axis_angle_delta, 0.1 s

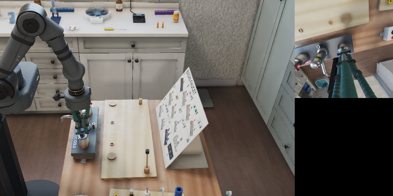R 367 -126 142, 1 -1 -100, 48 -88 1, 20. Base. Camera 532 -1168 1093, 9 79 -60, 100 -8 4

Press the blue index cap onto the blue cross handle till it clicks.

position: 0.0 0.0 -1.2; rotation: 0.16 0.96 -0.25 0.8; gripper: 1.0
base: 0.0 0.0 0.0
